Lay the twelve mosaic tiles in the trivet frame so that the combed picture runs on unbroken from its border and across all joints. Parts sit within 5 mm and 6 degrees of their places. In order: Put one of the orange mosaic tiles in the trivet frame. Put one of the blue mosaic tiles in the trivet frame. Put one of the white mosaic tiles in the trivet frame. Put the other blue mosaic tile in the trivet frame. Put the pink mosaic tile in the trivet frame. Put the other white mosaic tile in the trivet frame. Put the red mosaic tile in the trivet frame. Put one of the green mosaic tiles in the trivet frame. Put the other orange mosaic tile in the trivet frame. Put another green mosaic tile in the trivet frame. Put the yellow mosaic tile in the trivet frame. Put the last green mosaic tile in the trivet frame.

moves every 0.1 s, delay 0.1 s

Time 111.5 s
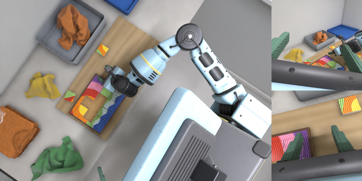C586 R459731291439568542556500583060e553674312 L459650194471507595593525526110e475685075

R494504549
R495506545e513503508
R495507539501500501500e510504506
R496508528e507505504
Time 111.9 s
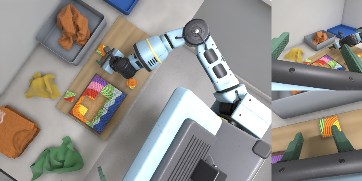C586 R457733312439567542556500583060e560676317 L459650194471508595593525526110e475685075

R498509519500500501500e503505502
R499506509
hold
hold
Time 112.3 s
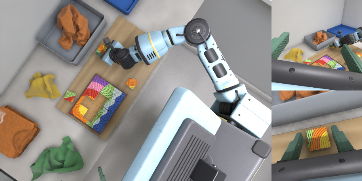C586 R456736321438566542556500583060e561678318 L459650194471508595593525526110e475685075

hold
hold
R499505499500499500500
R497509498500498500500
R497511498
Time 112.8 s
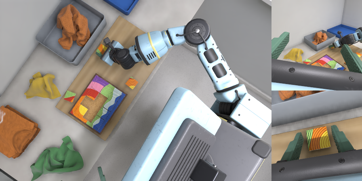C586 R456738321438566542556500583060e561678318 L459650194471508595593525526110e475685075

R499508499
R500505500
hold
hold
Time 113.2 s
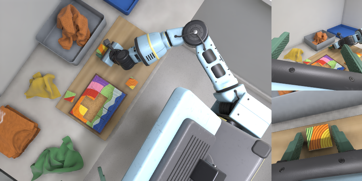C586 R455741320437566541555500584060e560681317 L459650194471508595593525526110e475685075

hold
R500500500500500500486
hold
hold
hold
